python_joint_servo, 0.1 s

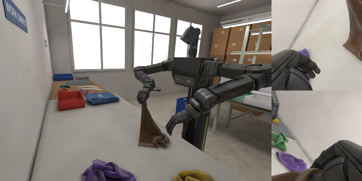R joints 76 30 -97 111 7 -45 80, 537 58 230, 40 31 -86, 68 53 51, 0, tips 14 37 101, 17 50 105, 4 49 104, -11 45 102, -23 47 92. L joints 94 71 -113 92 109 -37 -30, 536 347 181, 0 0 -100, -77 64 0, 45, tips 12 -11 104, 18 -68 105, 4 -68 105, -11 -68 102, -23 -70 92. Torso joints 794. Base. Camera 981 732 514, -48 -84 -24, -87 49 3
right.servo_j([1.334, 0.527, -1.696, 1.939, 0.116, -0.793, 1.394])
right.gripper.move(0.000)
right.move_thumb(0.014, 0.037, 0.101)
right.move_index(0.017, 0.050, 0.105)
right.move_middle(0.004, 0.049, 0.104)
right.move_ring(-0.011, 0.045, 0.102)
right.move_little(-0.023, 0.047, 0.092)
left.servo_j([1.642, 1.232, -1.965, 1.610, 1.902, -0.643, -0.516])
left.gripper.move(0.045)
left.move_thumb(0.012, -0.011, 0.104)
left.move_index(0.018, -0.068, 0.105)
left.move_middle(0.004, -0.068, 0.105)
left.move_ring(-0.011, -0.068, 0.102)
left.move_little(-0.023, -0.070, 0.092)
torso.move(0.794)
base.move(0.000, 0.000, 0.000)

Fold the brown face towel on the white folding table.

right.servo_j([1.441, 0.564, -1.668, 1.961, 0.275, -0.844, 1.353])
right.move_thumb(0.015, 0.048, 0.096)
right.move_index(0.017, 0.039, 0.101)
right.move_middle(0.003, 0.046, 0.102)
right.move_ring(-0.011, 0.046, 0.102)
right.move_little(-0.023, 0.048, 0.092)
left.move_index(0.018, -0.067, 0.105)
left.move_ring(-0.011, -0.069, 0.102)
left.move_little(-0.023, -0.071, 0.092)
